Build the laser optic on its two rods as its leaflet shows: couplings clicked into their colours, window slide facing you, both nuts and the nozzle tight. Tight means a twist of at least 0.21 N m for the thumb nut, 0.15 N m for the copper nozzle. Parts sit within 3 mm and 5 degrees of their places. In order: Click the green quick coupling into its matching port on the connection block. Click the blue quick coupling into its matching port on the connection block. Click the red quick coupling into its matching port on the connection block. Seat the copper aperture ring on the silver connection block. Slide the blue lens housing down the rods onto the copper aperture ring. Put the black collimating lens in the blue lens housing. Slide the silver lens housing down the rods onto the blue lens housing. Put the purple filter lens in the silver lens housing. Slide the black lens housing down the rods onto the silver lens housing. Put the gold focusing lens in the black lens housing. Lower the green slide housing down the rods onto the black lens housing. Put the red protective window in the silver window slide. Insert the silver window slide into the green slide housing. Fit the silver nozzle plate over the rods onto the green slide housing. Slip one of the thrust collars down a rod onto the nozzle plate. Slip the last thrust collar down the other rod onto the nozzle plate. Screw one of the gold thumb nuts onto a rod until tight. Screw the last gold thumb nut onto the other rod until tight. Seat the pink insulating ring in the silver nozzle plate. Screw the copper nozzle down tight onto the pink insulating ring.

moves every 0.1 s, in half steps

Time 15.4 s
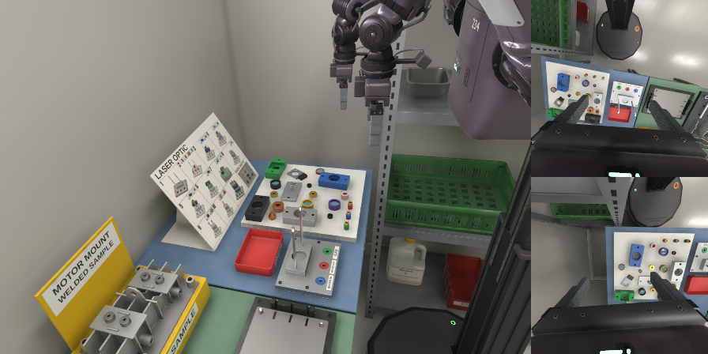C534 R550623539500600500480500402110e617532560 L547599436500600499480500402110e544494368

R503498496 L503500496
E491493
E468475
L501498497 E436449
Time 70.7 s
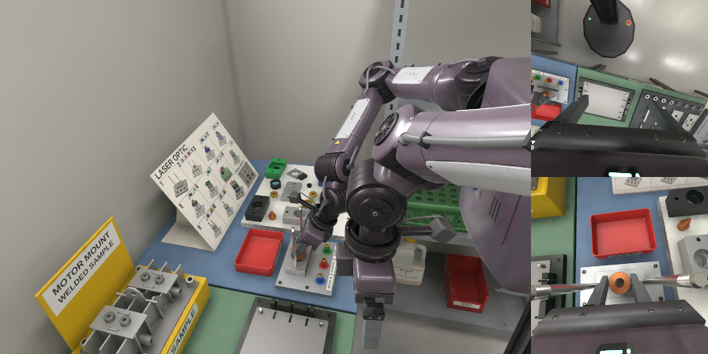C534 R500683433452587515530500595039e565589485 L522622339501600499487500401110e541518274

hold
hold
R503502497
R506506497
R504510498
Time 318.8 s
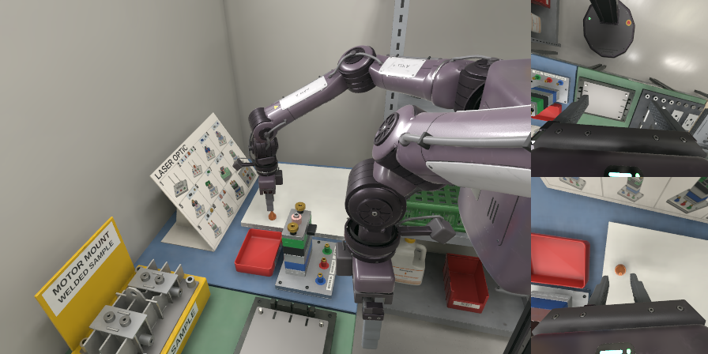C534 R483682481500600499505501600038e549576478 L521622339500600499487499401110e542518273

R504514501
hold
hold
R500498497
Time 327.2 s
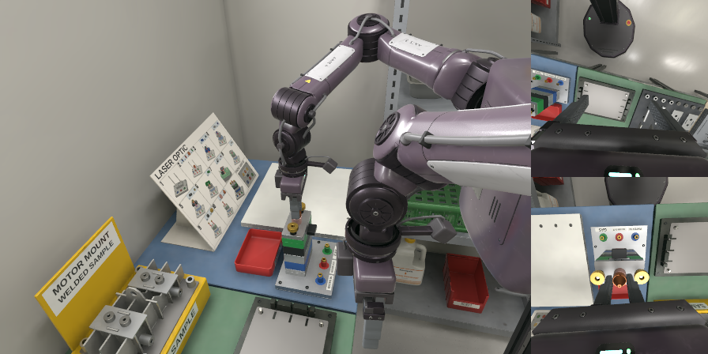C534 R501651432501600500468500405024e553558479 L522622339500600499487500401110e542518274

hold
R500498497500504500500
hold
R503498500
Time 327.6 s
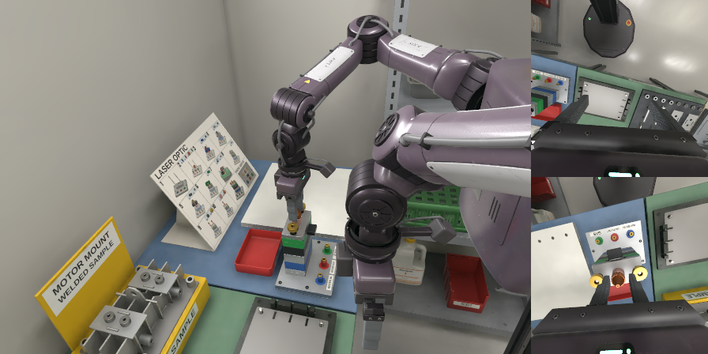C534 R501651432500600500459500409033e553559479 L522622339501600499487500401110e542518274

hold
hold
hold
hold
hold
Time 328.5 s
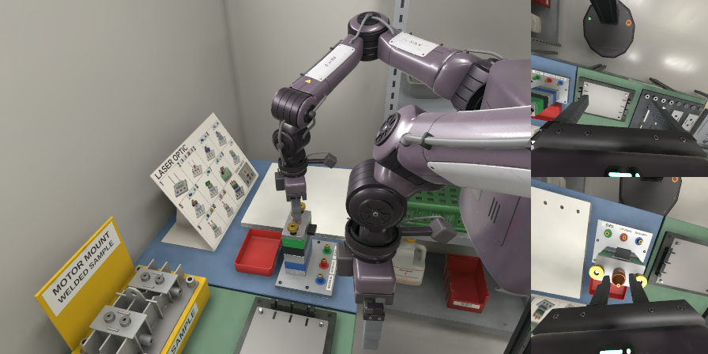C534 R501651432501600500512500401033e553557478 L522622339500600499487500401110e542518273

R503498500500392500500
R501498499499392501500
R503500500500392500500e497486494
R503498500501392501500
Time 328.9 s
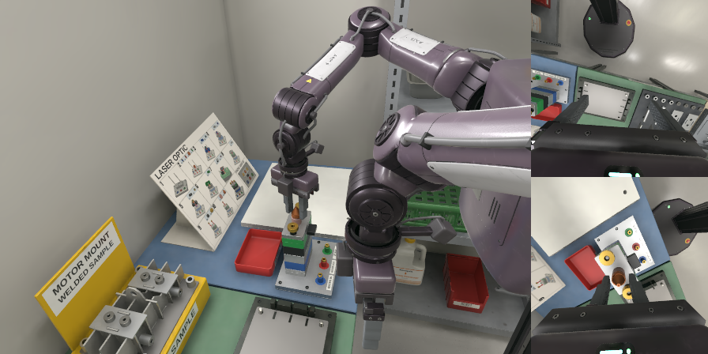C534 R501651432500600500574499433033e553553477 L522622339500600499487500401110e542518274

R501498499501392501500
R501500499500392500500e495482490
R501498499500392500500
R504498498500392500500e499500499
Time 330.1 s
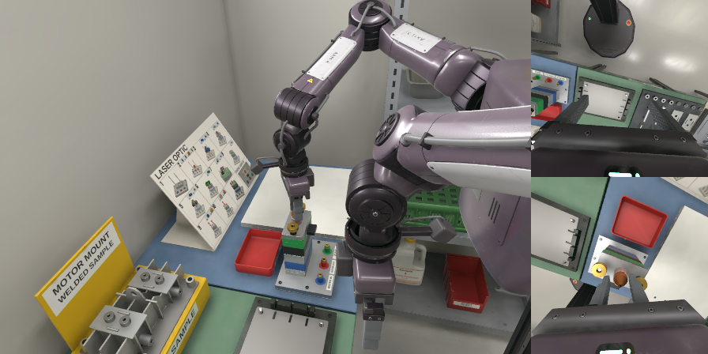C534 R501651432500600500474500597033e553550476 L522622339500600499487500401110e542518273

R501498499500392500500
R503498500500392500500
R503498500500392500500e497506500
R503498497500392500500
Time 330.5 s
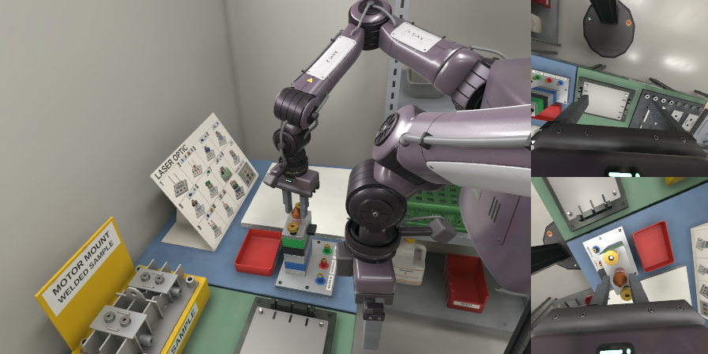C534 R501651432500600500412500547033e552550476 L522622339501600499487500401110e542518274

R501500499500392500500
R501498499500392500500e497504500
R503498500500392500500
R503498500500398500500
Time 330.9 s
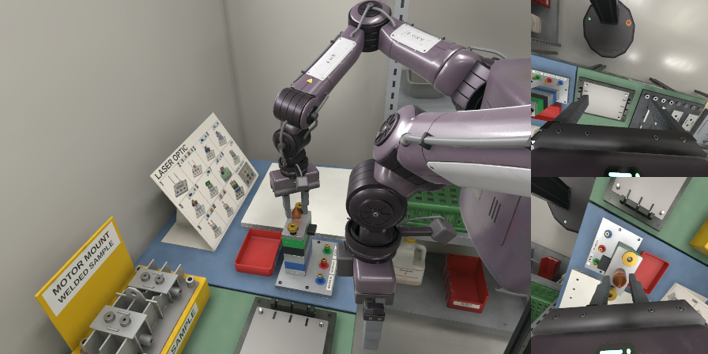C534 R501651432500600500406500467033e552550476 L522622339501600499487500401110e542518274

R501498499500436500500
hold
R503498500500498500500
R504498498500500500467
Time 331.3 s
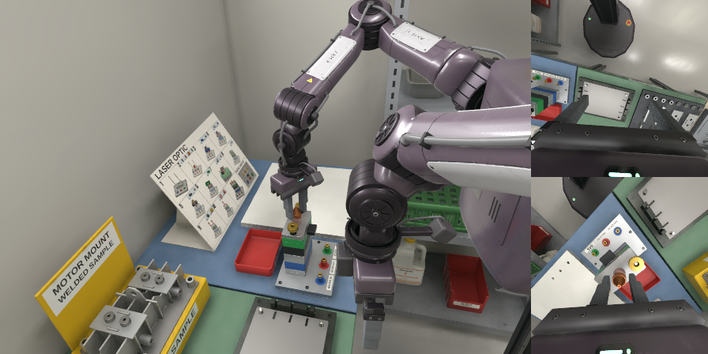C534 R501651432500600500419500442033e552549476 L522622339500600499487500401110e542518274

hold
hold
hold
hold
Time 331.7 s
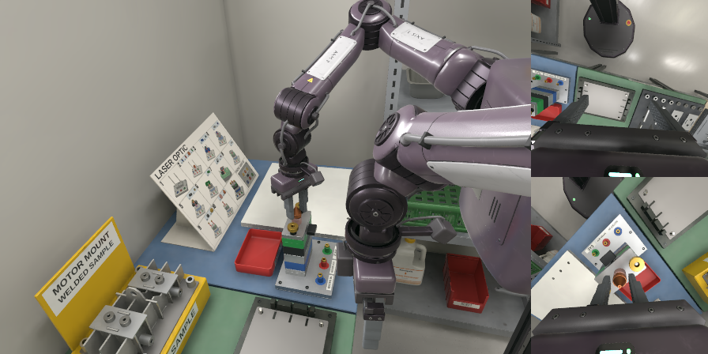C534 R501651432500600500419500442032e552549476 L522622339500600499487500401110e542518274

hold
hold
hold
R501500499500546500500
R501500499500592500500
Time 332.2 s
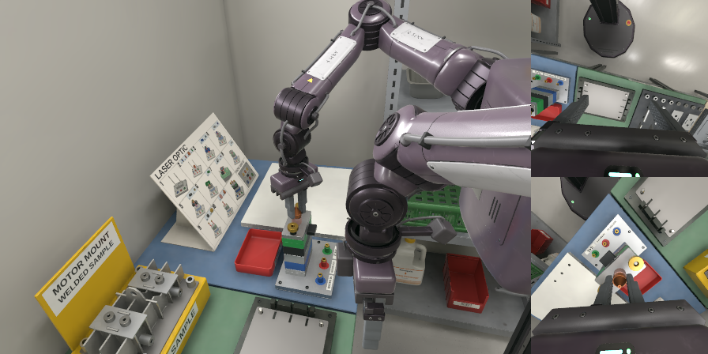C534 R501651432500600500412500453024e552550476 L522622339500600499487500401110e542518274

R501500499500608500500
R503500500500608500500
R503500500500608500500
R503500500500608500500e497510500
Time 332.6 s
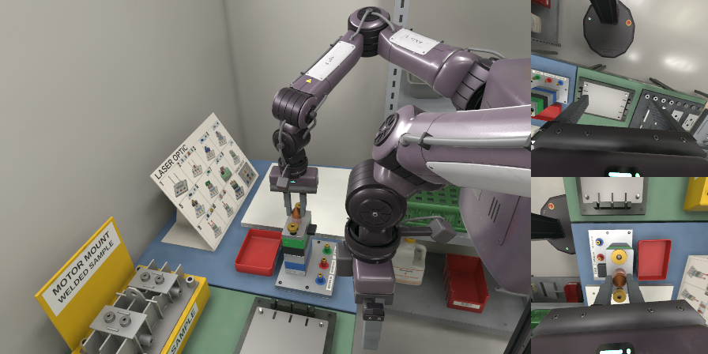C534 R501651432500600500405500532024e553555478 L521622339501600499487500401110e542518274

R506500500500608500500
R506500500500608500500
R506500500500608500500
R507500498500608500500
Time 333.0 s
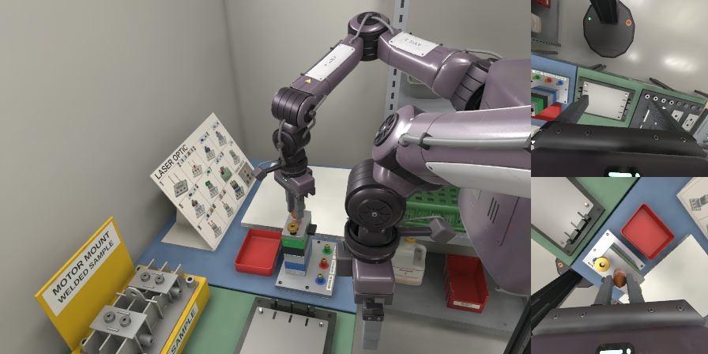C534 R501651432500600500459500591024e553557479 L521622339501600499487500401110e542518273

R507500498500608500500e493498493
R508500497500608497500e493490493
R507500496500610497500e493500496
R507500496499608499500e496510499
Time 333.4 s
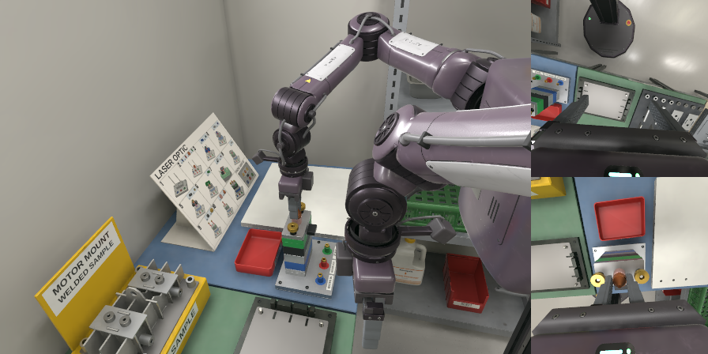C534 R501651433499600500540500592024e553557479 L521622339501600499487500401110e542518274

R507500496499608499500e496498496
R507500496499608499500e494496495
R505500494500608500500e494504497
R505500494500608500500e494504497
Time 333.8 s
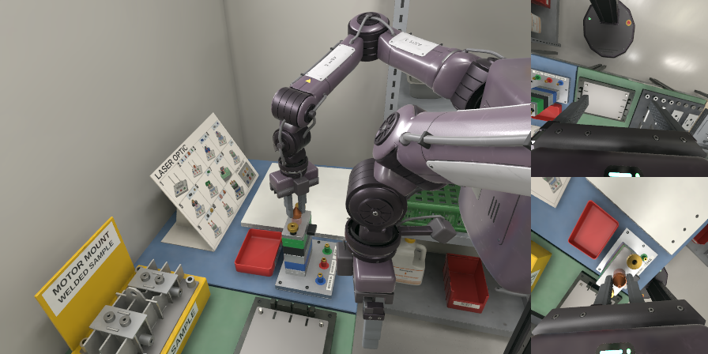C534 R501651433500600501594500533024e553557479 L522622339500600499487499401110e542518274

R504500493497608500500e497498497
R504500493497608500500e497500497
R504500493500608500500e496506499
R503500491500608500500e493496493
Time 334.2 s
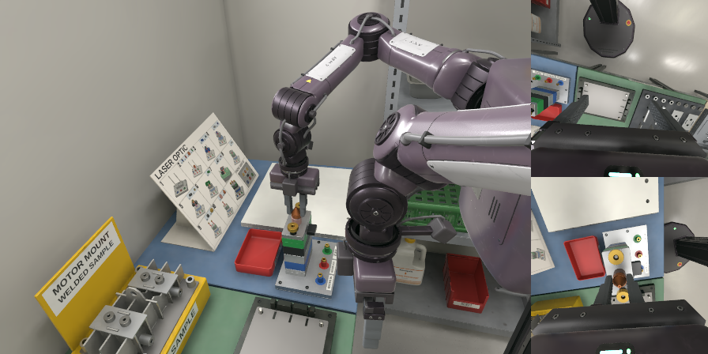C534 R501651433500600501589500454024e553558479 L522622339500600499487499401110e542518274

R501500493499608501500e496496496
R501500493499608501500
R501500493499608501500e497508500
R500500494500608500500e496494496
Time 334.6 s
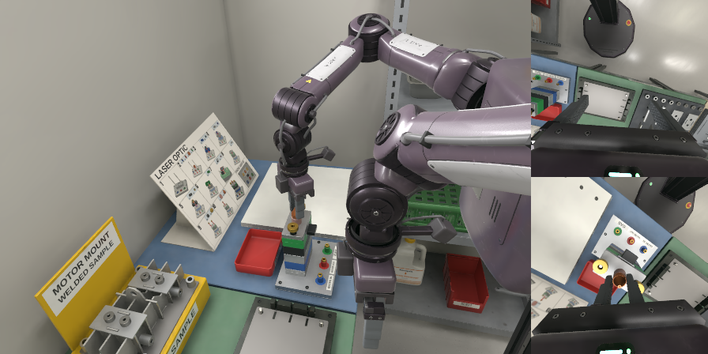C534 R502651433500600500526500404024e553558479 L522622339500600499487499401110e542518274

R500500494500608500500
R501500496499600501510e499510501
R500500497499564501509
hold
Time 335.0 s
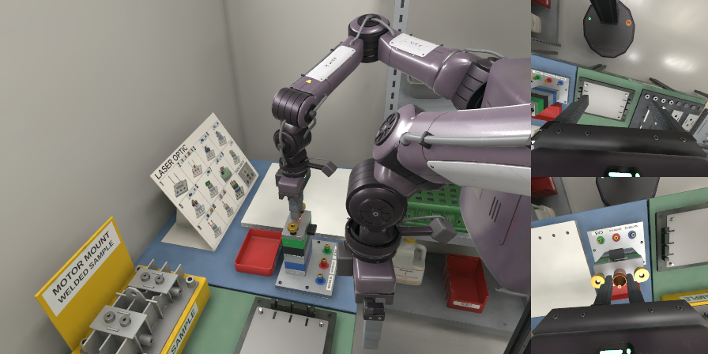C534 R502651432500600500460500408024e553558479 L522622339500600499487500401110e542517274

hold
R500498497500500500500
hold
hold
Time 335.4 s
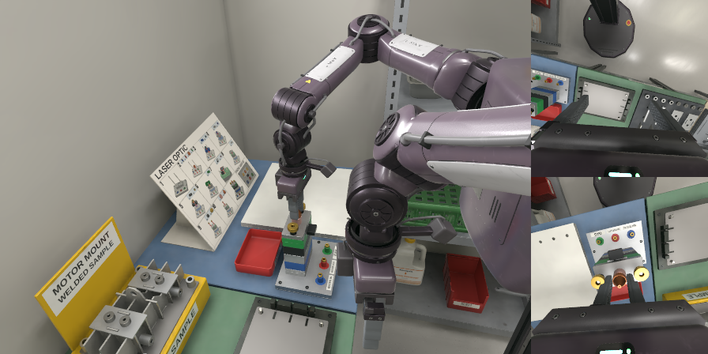C534 R501651432500600500458500409033e553558479 L522622339501600499487499401110e542518274

hold
hold
hold
R503498500500454500500
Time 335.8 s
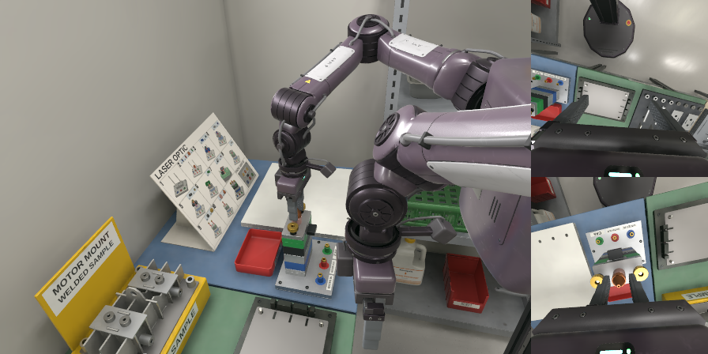C534 R501651432500600500458500409033e553558479 L522622339501600499487500401110e542517274

R503500500500408500500e496488493
R501500499500392500500
R501498499500392500500
R501498499500392500500e496484493
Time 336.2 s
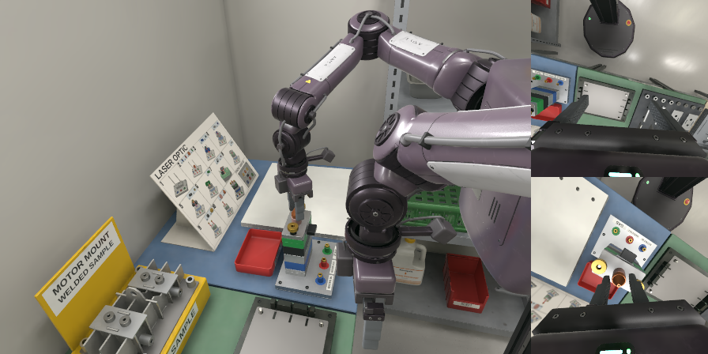C534 R501651432501600500541500409033e553556478 L522622339500600499487500401110e542518274

R503498497500392500500
R503498500500392500500e495480490
R503500500500392500500
R501498499499392501500
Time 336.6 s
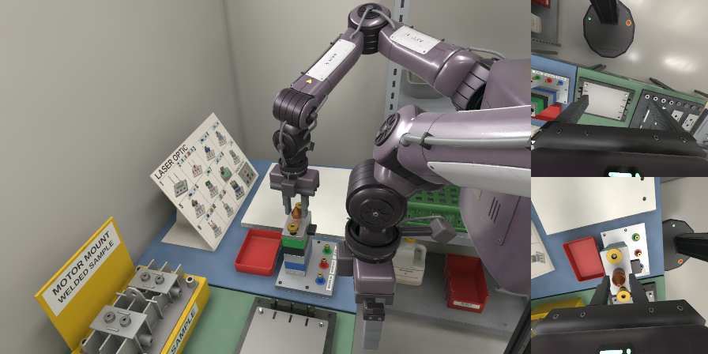C534 R501651432501600500595500468033e552552477 L522622339501600499487500401110e542518274

R503498497499392501500e497484492
R503498500501392501500e496490493
R501498499501392501500e496504499
R501500499500392500500
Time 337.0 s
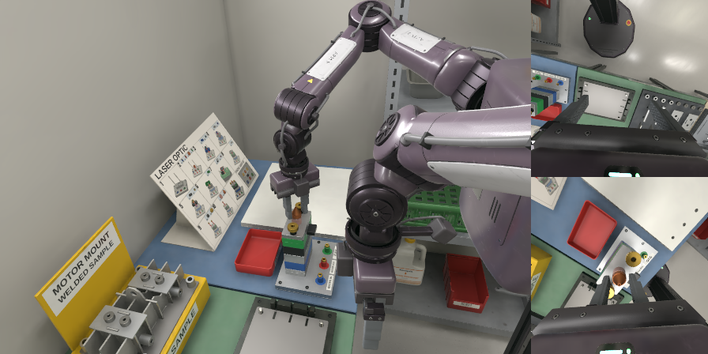C534 R501651432500600500588500548033e552551476 L522622339500600499487500401110e542518274

R503498500500392500500
R503498500500392500500e497500497
R503498497500390500500
R501498499500390500500e496506499
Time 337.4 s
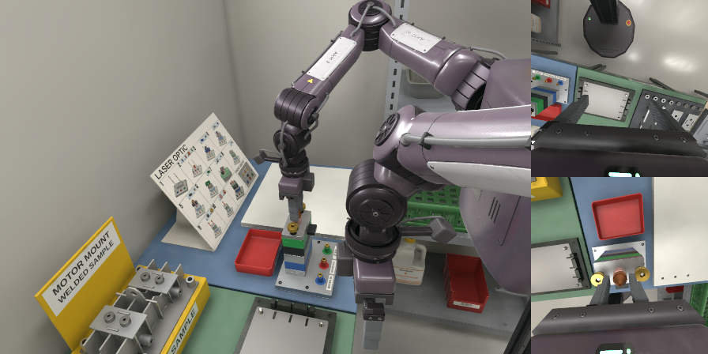C534 R501651432500600500524500597033e552550476 L522622339501600499487500401110e542518274

R501498499500392500500
R503500500500392500500
R503498500500392500500e499506501
R503498500500392500500
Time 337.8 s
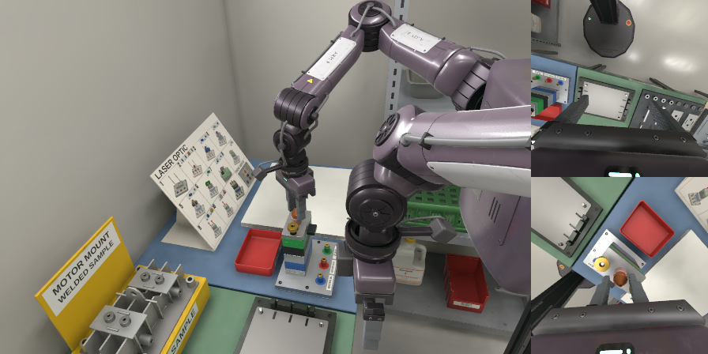C534 R501651432500600500446500584033e553551476 L522622339501600499487500401110e542518274

R501500499500392500500
R503498497500392500500e496502499
R504498498500392500500
R503498500500392500500
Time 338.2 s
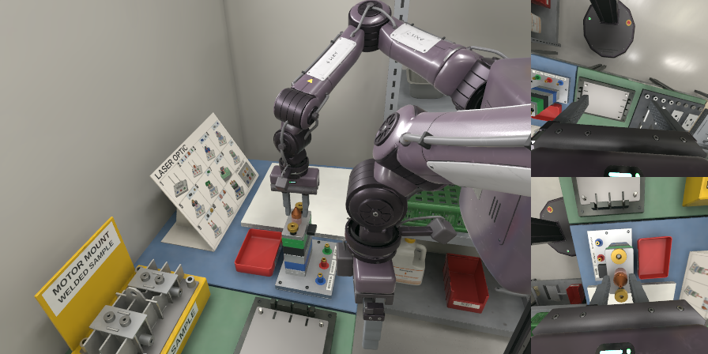C534 R502651432500600500404500527033e552551476 L522622339500600500487500401110e542517274

R501498499500392500500e496502496
R501498499500392500500
R503500500500400500500
R501498499500436500500
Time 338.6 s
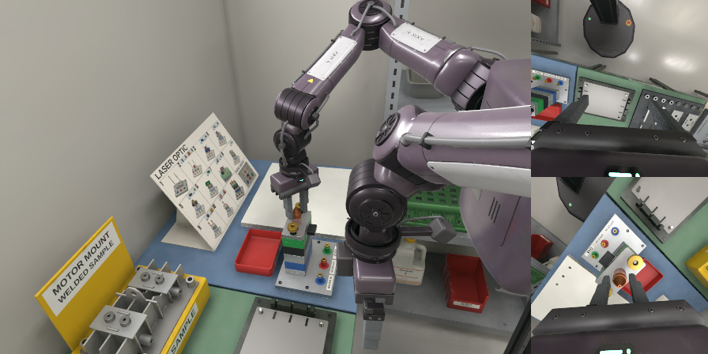C534 R501651432500600500413500450033e553550476 L522622339500600499487500401110e542518274

hold
hold
R503498500500500500467
hold
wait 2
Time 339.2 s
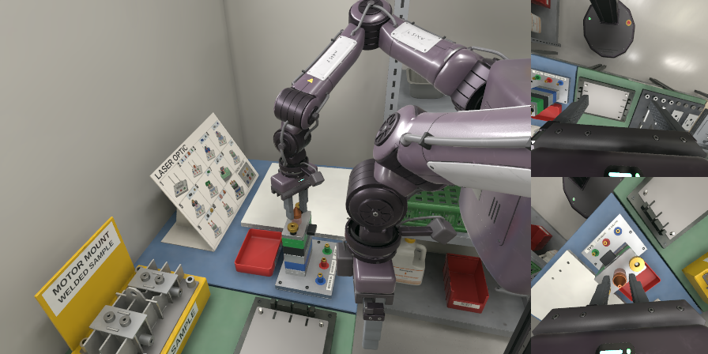C534 R501651432500600500419500441031e553549475 L522622339500600499487500401110e542518274

hold
hold
hold
hold
R501500499500546500500
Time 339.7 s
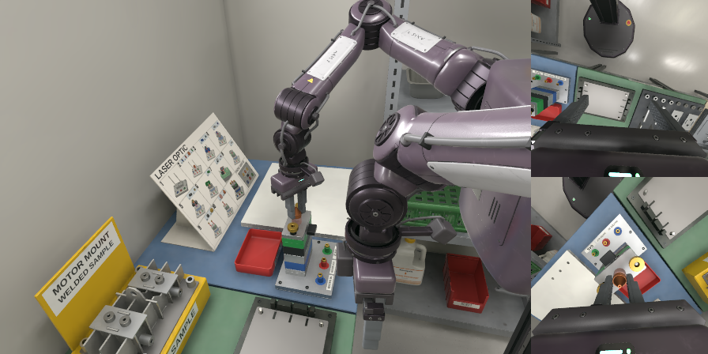C534 R501651432500600500416500445024e553549476 L522622339501600499487500401110e542518274

R501500499500592500500
R503500500500608500500
R503500500500608500500
R503500500500608500500
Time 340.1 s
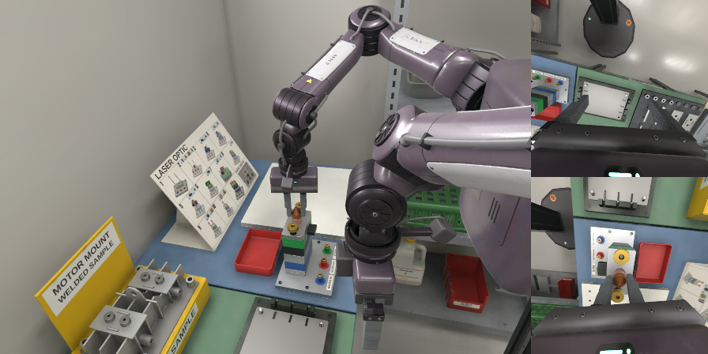C534 R501651432500600500403500523024e553553477 L521622339501600500487500401110e542518274

R504500498500608500500e497512503
R504500498500610500500
R506500500500608500500
R507500498500608500500
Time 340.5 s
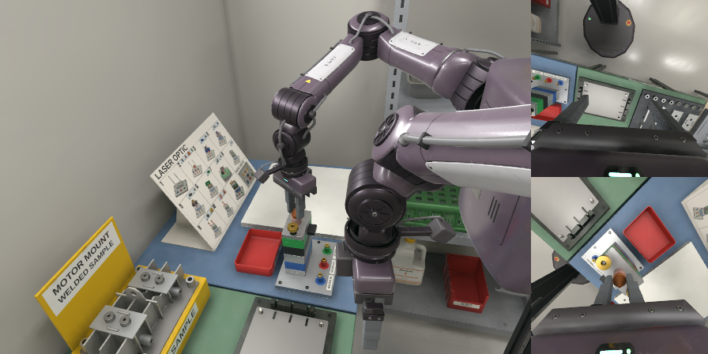C534 R501651432500600500450500587024e553557479 L521622339501600499487500401110e542518274

R507500498500608500500e497510500
R507500498500608500500
R506500497499608499500e496496496
R507500496499608499500
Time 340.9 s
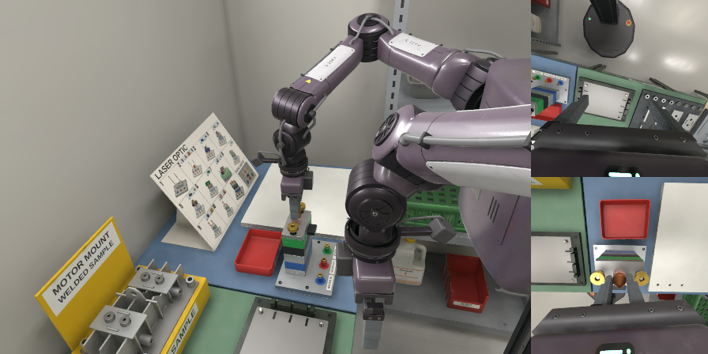C534 R501651433499600500530500595024e553558479 L522622339501600499487500401110e542518274

R507500496499608499500e496506499
R507500496499608499500e494498495
R507500496499608499500e496494496
R505500494499608499500e494504497
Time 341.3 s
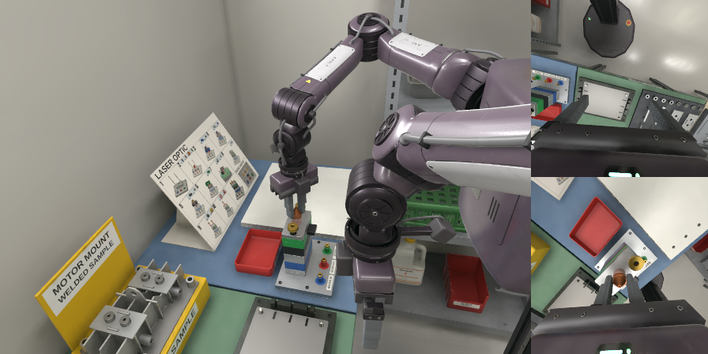C534 R501651433500600501590500543024e553557479 L522622339500600499487500401110e542518274

R505500494499608499500e496506499
R505500494500608500500e494494495
R505500494500608500500e494496495
R504500493500608500500e496506499
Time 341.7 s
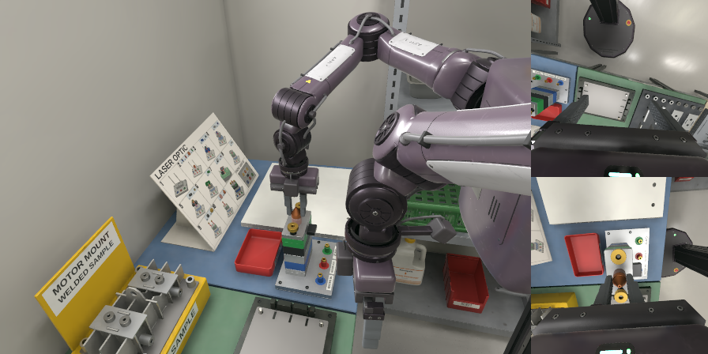C534 R501651433500600501593500463024e553557479 L522622339500600499487499401110e542517274

R503500494499608501500e497500497
R503500494499608501500e497496497
R503500494500608500500
R503500494500608500500e494508497
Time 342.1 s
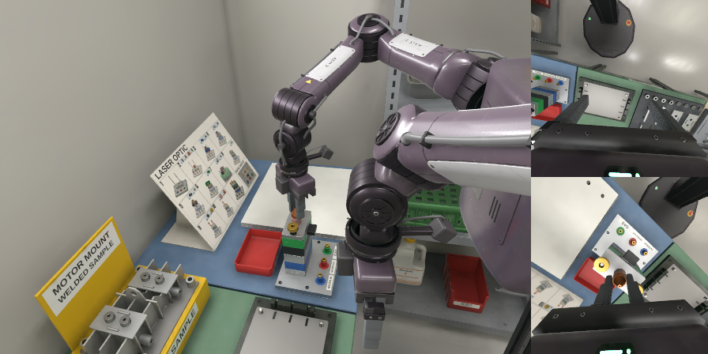C534 R502651433500600501536500407024e553558479 L522622339500600499487500401110e542518274

R501500496499608501500e497498497
R501500496499608501500e497498497
R501500496500600500510
R501500496500562500509
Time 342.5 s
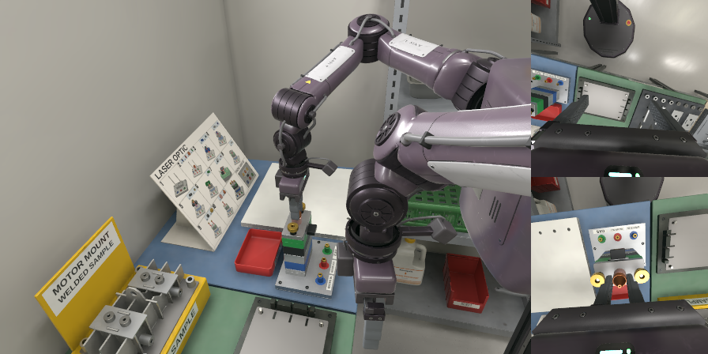C534 R502651432501600500463501407024e553558479 L522622339500600499487500401110e542518274

R500500497499522501500
hold
R503498500500500500500
hold
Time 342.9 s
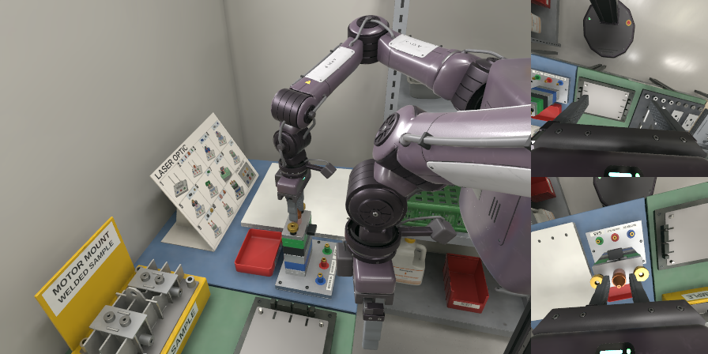C534 R501651432500600500459500409034e553559479 L522622339501600499487500401110e542518274

hold
R501498499
hold
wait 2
R504498498500456500500e496488493
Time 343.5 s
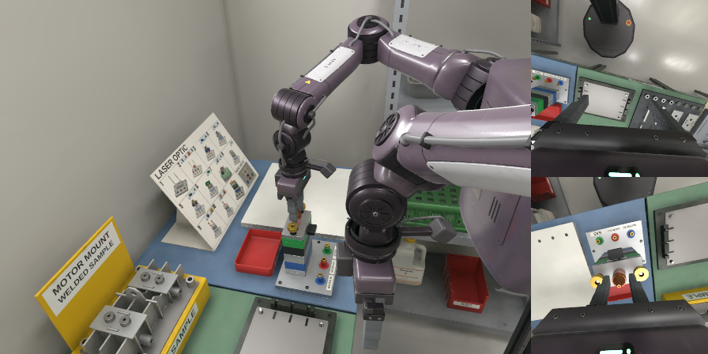C534 R501651432500600500459500409033e553559479 L522622339500600499487500401110e542518274

R504498498500410500500
R501498499500394500500
R501498499500394500500e494486492
R501498499500394500500
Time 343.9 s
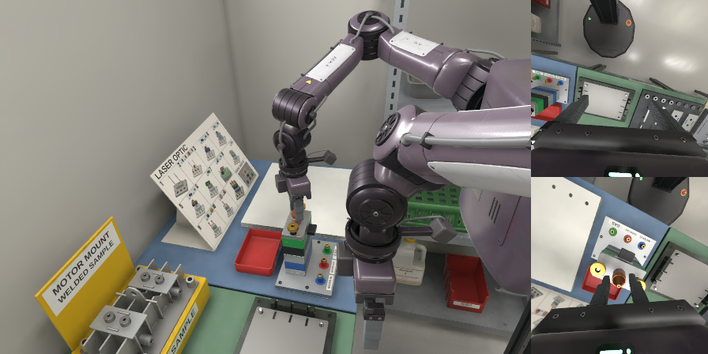C534 R501651432500600500521500402033e553556478 L522622339500600499487500401110e542518274

R501498499500394500500
R504500498500394500500e496484493
R501498499500394500500
R501498499500394500500
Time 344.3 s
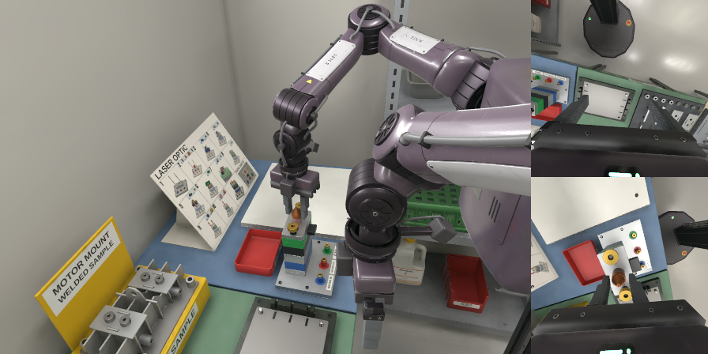C534 R501651432500600500590500456033e552552477 L522622339500600499487500401110e542517274

R501500499500394500500e497484492
R501498499499394501500
R504498498500396500500e499504501
R504498498501394501500
